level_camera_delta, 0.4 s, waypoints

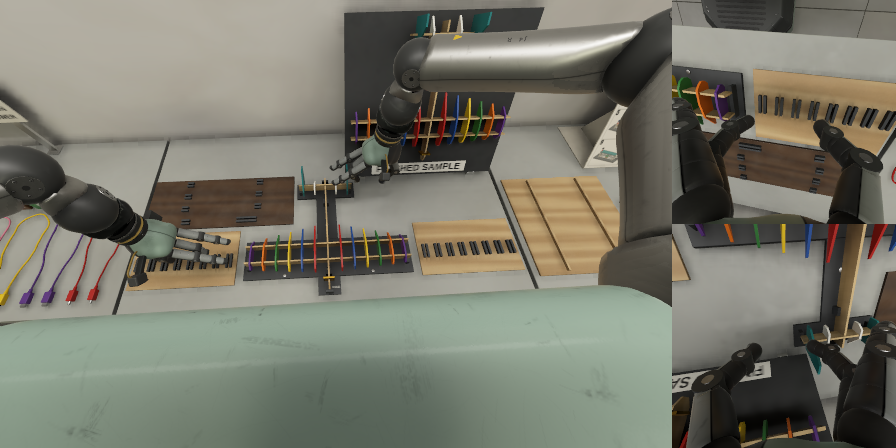R 94 568 422, -13 99 -1, -99 -13 -5, 52, tips 0 -35 145, 23 98 133, 0 34 146, -23 102 130. L -352 573 199, 14 99 1, -99 14 -6, 69, tips 0 44 145, 23 -101 131, 0 -42 147, -23 -102 129. Base. Camera 682, 0 89 45, 100 0 0

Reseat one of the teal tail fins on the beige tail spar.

R573497436500499500517t500492500i500504497m500508500r500501499 L500500500500500500501t500500500i500498498m500500500r500501501 B500500500
